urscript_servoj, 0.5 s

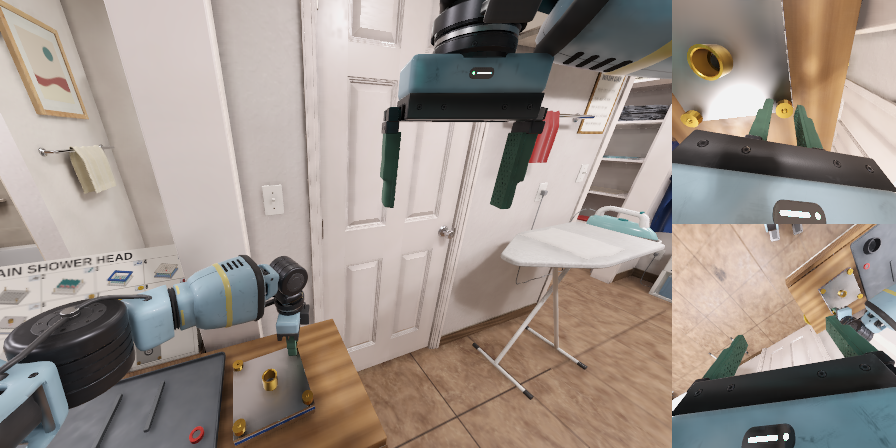R joints 154 21 -87 76 -52 115 -115, 419 -106 487, 0 0 -100, 0 100 0, 110. L joints 106 19 -95 66 88 -82 -38, 600 127 49, 0 1 -100, 100 8 0, 30. Torso joints 452. Base. Camera 179 3 546, 93 3 -36, 3 -100 0
servoj([2.6887, 0.3658, -1.5243, 1.3352, -0.9143, 1.9997, -2.0062]) # right
rq_move(0) # right
servoj([1.8526, 0.3233, -1.6550, 1.1453, 1.5385, -1.4399, -0.6659]) # left
rq_move(185) # left
set_torso([0.452])
set_base([0.000, 0.000, 0.0000])

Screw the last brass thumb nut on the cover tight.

servoj([2.6933, 0.3638, -1.5225, 1.3317, -0.9132, 2.0032, -2.0061]) # right
servoj([1.8503, 0.3261, -1.6418, 1.1446, 1.5340, -1.4504, 0.3665]) # left
set_torso([0.451])
